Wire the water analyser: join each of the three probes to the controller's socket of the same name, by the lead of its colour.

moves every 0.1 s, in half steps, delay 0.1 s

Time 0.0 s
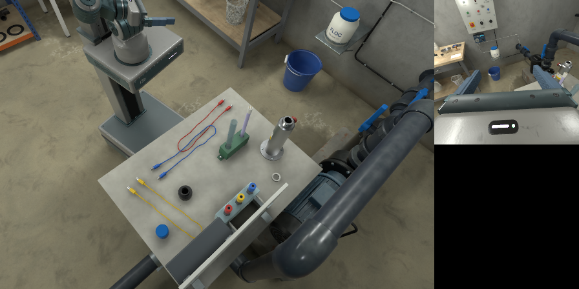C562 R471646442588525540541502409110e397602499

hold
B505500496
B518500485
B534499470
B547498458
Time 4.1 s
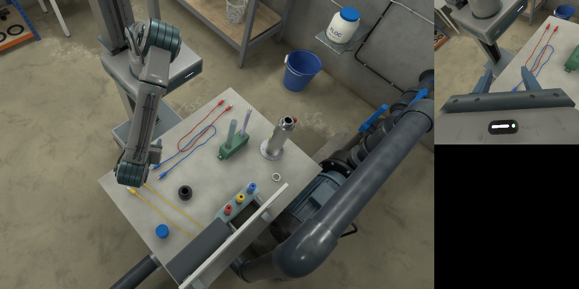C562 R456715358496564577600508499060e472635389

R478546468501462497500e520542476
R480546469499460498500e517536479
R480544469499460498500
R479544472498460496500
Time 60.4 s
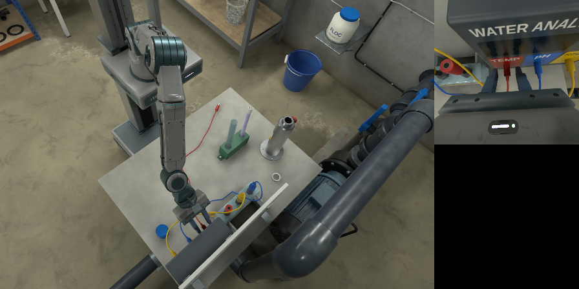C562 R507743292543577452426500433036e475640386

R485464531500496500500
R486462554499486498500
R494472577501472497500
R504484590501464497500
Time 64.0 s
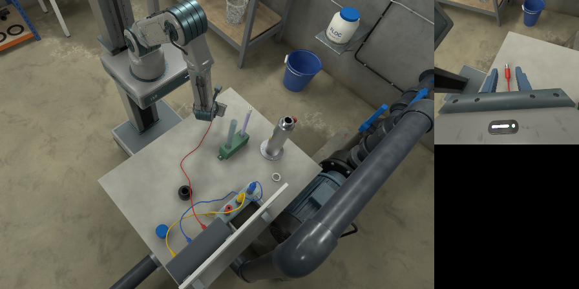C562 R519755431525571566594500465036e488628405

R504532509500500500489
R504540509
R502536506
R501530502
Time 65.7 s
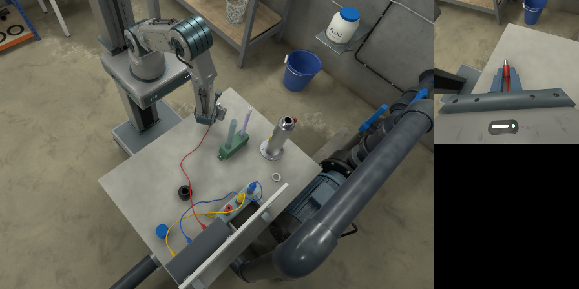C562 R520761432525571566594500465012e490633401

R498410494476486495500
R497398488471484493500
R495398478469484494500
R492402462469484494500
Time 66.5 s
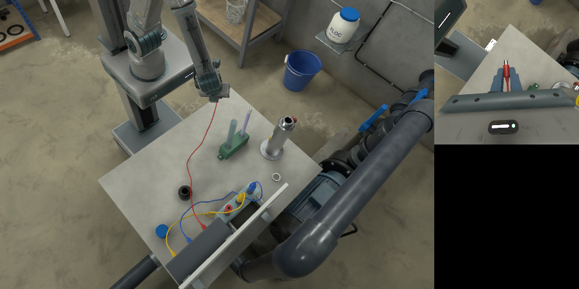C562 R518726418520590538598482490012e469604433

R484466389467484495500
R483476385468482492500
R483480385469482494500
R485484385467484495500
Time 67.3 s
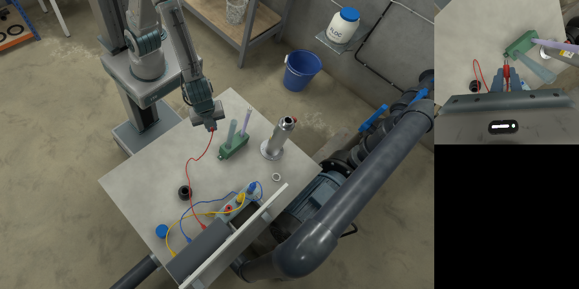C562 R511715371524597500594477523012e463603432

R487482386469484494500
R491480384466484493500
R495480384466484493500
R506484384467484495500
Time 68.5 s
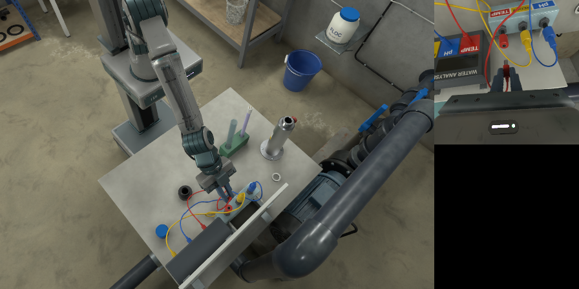C562 R527717307546574450575498567012e460623396

R507548497489496496500
R504524505497498497500
hold
hold
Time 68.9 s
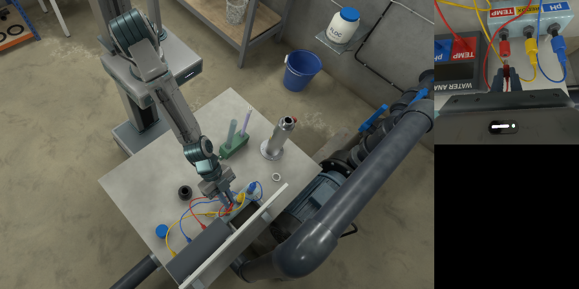C562 R527724307549570448573500568012e455627390

hold
hold
hold
R496506502
R493514505501500502500
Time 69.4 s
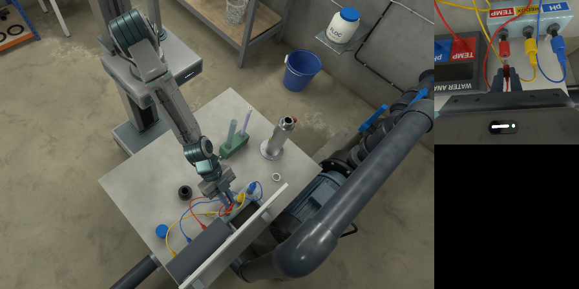C562 R527724307549571448573500568012e455628390

R494520502
R498522501
R500522500
R500524500
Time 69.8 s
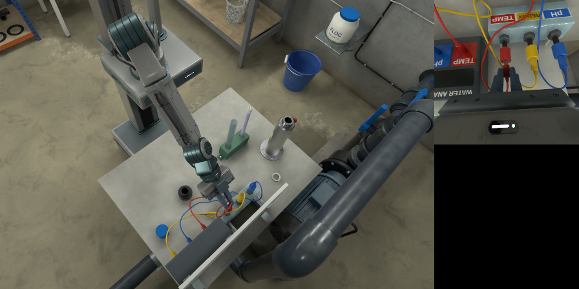C562 R527728307548571448573500568012e454629388

R500528500
R502526499
R502526499
hold
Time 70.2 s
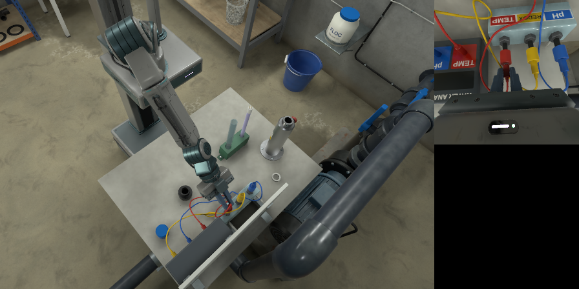C562 R527730307549570447573500568012e453631386

hold
R500508500
R500500500
R498498501
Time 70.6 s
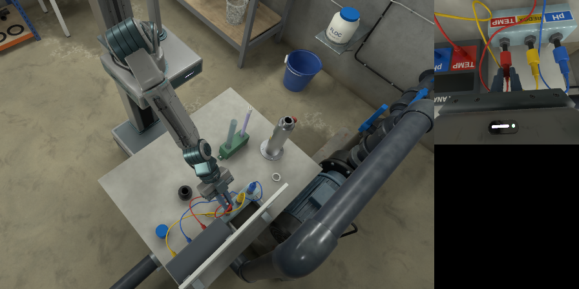C562 R527730307548570448573500568012e453631387

hold
hold
R501498502500500500524
hold
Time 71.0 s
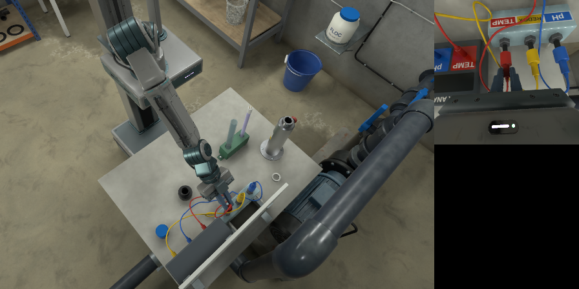C562 R527730307548571448573500568021e454631387

hold
hold
R491496508500500500504
R477492523
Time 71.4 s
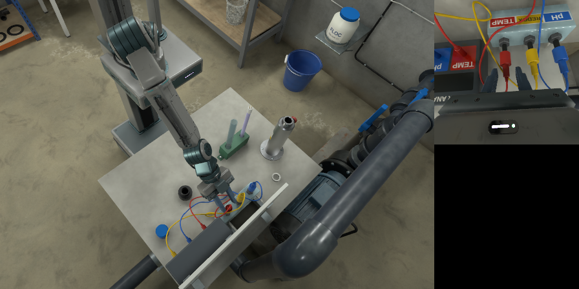C562 R526729308548571448573500568040e453630388

R459482542500500500509
R447472558
R440460568500500500509
R440450568
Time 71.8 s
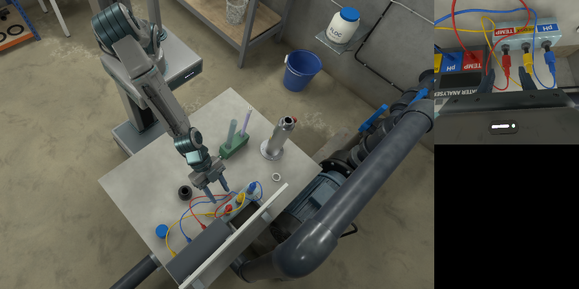C562 R516724318548571448573500568058e442622394

R443444564
R447442558
R457448547
R469462535
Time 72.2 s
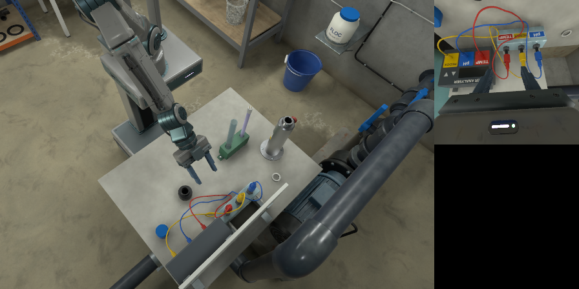C562 R506714329548571448573500568058e434614405

R485478520
R492490508
hold
hold
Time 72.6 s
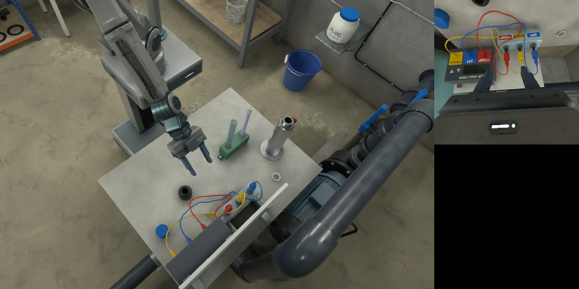C562 R503709333548571448573500568058e431610413

hold
hold
hold
hold
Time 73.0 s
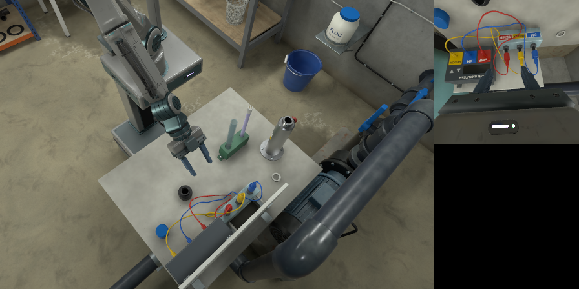C562 R503709333548571448573500568058e431610413

hold
hold
hold
hold
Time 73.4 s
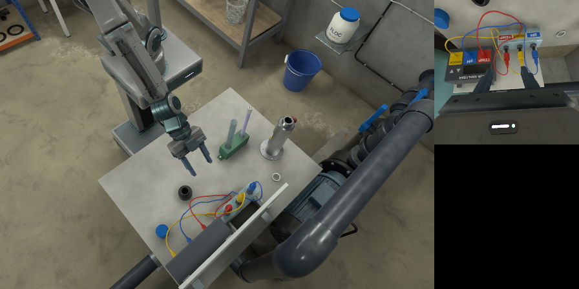C562 R503709333548571448573500568058e431610413

done
